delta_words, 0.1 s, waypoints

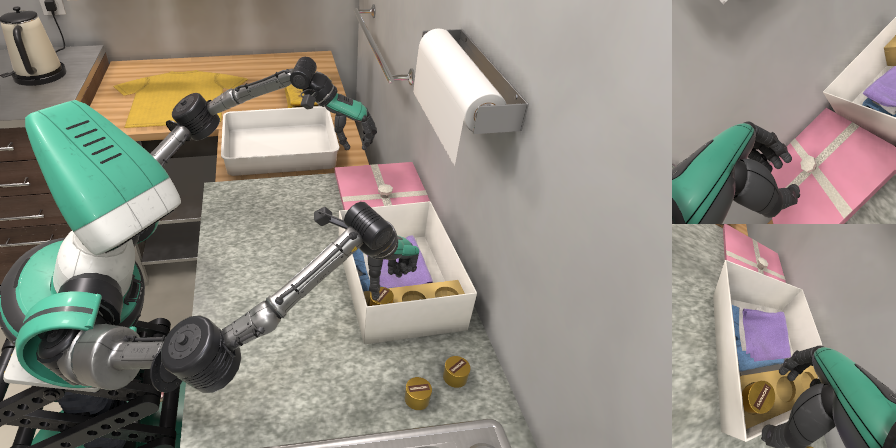R 101 748 726, 2 99 -11, 54 9 84, 67, tips 15 6 124, 24 88 126, 6 88 126, -10 40 66, -22 39 59. L 54 704 1162, 13 99 -1, -99 13 8, 29, tips 15 -25 124, 21 -68 126, 4 -69 126, -13 -69 121, -28 -71 109. Base. Camera 890, 0 64 77, 100 0 0

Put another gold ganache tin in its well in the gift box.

R right 4 up 6 near 14 tipnear 1 tipright 3 open 1t500499500i500501500m500501500r500500499l500500500 L right 0 tipaway 0 close 1t500500500i500500500m500500500r500500500l500500500 B500500500
